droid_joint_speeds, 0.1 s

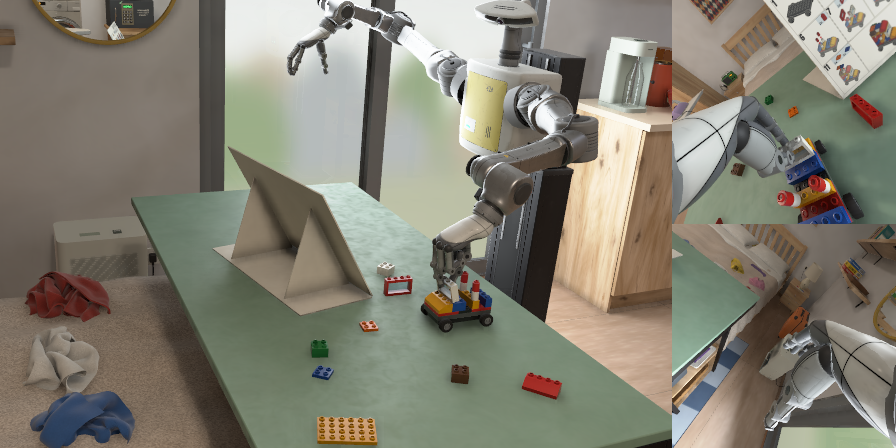R joints 63 105 -45 102 -82 69 -160, 509 -446 331, 0 0 -100, 100 0 0, 104, tips 9 -10 133, 25 112 135, 6 113 135, -11 113 131. L joints 52 82 -58 57 106 -46 -17, 636 745 99, 4 1 -100, -100 -3 -4, 1, tips 17 -38 133, 17 -63 135, 7 -48 68, -11 -47 60. Torso joints 639. Base. Camera 1443 2004 749, -37 -86 -34, -92 38 6

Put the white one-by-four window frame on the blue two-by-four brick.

[-0.02, 0.04, 0.00, 0.01, 0.03, -0.03, -0.02, 0.00, 0.000, 0.000, 0.000, 0.000, 0.000, 0.000, 0.000, 0.000, 0.000, 0.000, 0.000, 0.000, 0.01, 0.05, 0.01, 0.05, -0.01, -0.02, 0.03, 1.00, 0.000, 0.000, 0.000, 0.000, 0.012, -0.003, 0.000, 0.000, 0.000, 0.000, 0.000, 0.000, 0.001, 0.000, 0.000, 0.00]
